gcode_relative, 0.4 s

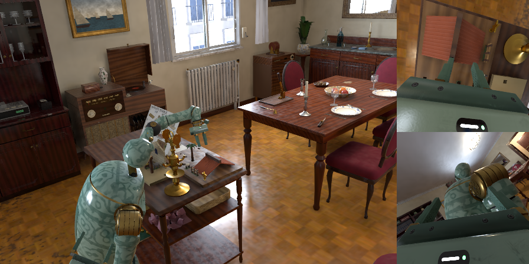R 47 -318 950, 48 72 51, 84 -20 -51, 110. L 631 485 929, 12 -38 -92, -91 -41 6, 42. Base. Camera 294 -1429 1814, 15 91 -38, 98 -19 -7

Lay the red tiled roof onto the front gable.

T1 G91 G1 X0.3 Y0.0 Z0.0
T2 G91 G1 X24.0 Y-4.3 Z-33.1 A-0.8 B-1.8 C0.0 S42.3
